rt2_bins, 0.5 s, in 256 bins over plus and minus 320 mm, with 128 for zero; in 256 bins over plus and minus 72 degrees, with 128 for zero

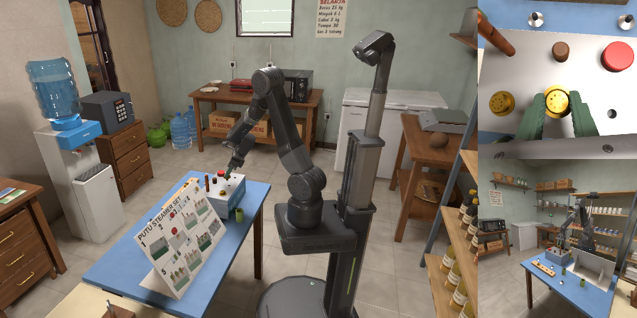R 380 -356 190, 46 -11 -88, -25 -97 -1, 27. Base. Camera 368 1012 998, -3 -88 -47, -100 6 -4

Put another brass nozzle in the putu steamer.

0 125 131 123 128 129 128 254 128 128 128
